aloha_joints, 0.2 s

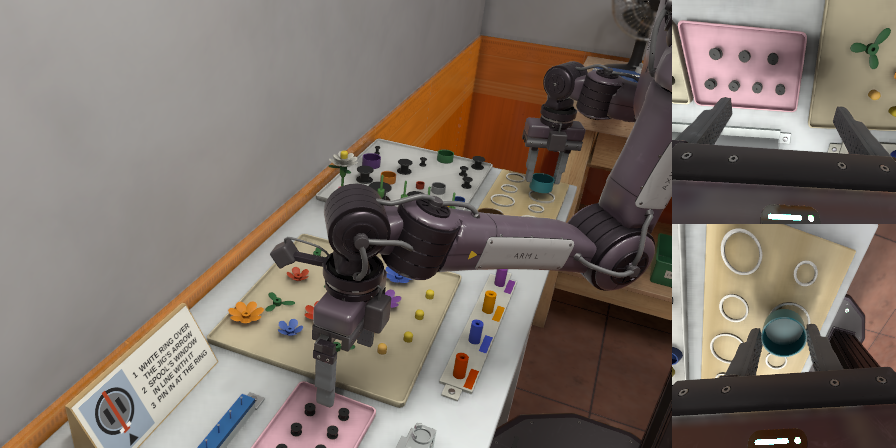R joints -37 -1 4 131 20 -94 45, 263 -267 62, 1 0 -100, -93 -36 -1, 47. L joints 7 1 45 101 -14 -107 -31, 379 482 92, 0 0 -100, 0 -100 0, 110. Torso joints 793. Base. Camera 149 1059 662, 35 -79 -51, -90 -43 5
[0.123, 0.021, 0.780, 1.755, -0.248, -1.867, -0.540, 1.00, -0.641, -0.021, 0.066, 2.292, 0.344, -1.648, 0.794, 0.43, 0.793, 0.000, 0.000, 0.000]

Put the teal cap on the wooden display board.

[0.123, 0.021, 0.779, 1.754, -0.248, -1.866, -0.539, 1.00, -0.663, -0.034, 0.062, 2.282, 0.352, -1.615, 0.781, 0.39, 0.793, 0.000, 0.000, 0.000]
